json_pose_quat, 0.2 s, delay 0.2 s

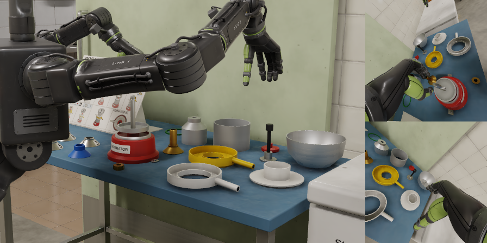R 570 -263 307, -1 -1 -100, 87 50 -1, 96, tips 15 -12 123, 21 106 124, 4 106 125, -13 107 122, -28 104 102. L 391 172 252, 2 -3 -100, -81 59 -3, 30, tips 15 -24 124, 24 -70 125, 6 -70 125, -10 -40 66, -21 -39 60. Base. Camera -269 -1488 524, 44 87 -22, 89 -45 1
{"right": {"position": [0.570, -0.263, 0.307], "rotation": [0.002, -0.500, -0.866, 0.004], "gripper": 0.096, "thumb": [0.015, -0.012, 0.123], "index": [0.021, 0.106, 0.124], "middle": [0.004, 0.106, 0.125], "ring": [-0.013, 0.107, 0.122], "little": [-0.028, 0.104, 0.102]}, "left": {"position": [0.391, 0.172, 0.252], "rotation": [0.002, -0.454, 0.891, -0.016], "gripper": 0.030, "thumb": [0.015, -0.024, 0.124], "index": [0.024, -0.070, 0.125], "middle": [0.006, -0.070, 0.125], "ring": [-0.010, -0.040, 0.066], "little": [-0.021, -0.039, 0.060]}, "base": [0.000, 0.000, 0.000]}

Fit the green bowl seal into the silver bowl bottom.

{"left": {"position": [0.392, 0.172, 0.251], "gripper": 0.037, "thumb": [0.015, -0.016, 0.126], "index": [0.023, -0.080, 0.127], "middle": [0.006, -0.062, 0.121], "little": [-0.021, -0.040, 0.059]}}
